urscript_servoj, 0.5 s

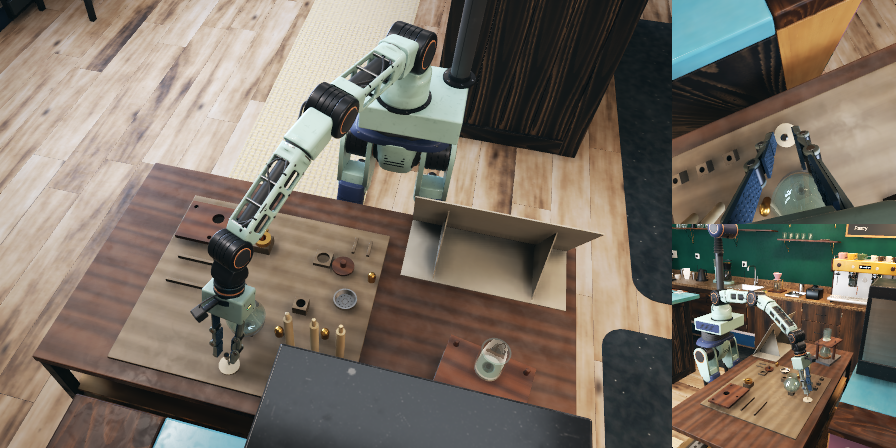R joints 17 76 -7 41 14 45 -18, 759 -248 880, 31 -5 -95, -15 -99 0, 29. Torso joints 446. Base. Camera 1271 115 2060, -61 -14 -78, -25 97 1
servoj([0.3050, 1.3257, -0.1274, 0.7239, 0.2461, 0.7921, -0.3152])
rq_move(201)
set_torso([0.446])
set_base([0.000, 0.000, 0.0000])

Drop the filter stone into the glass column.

rq_move(254)
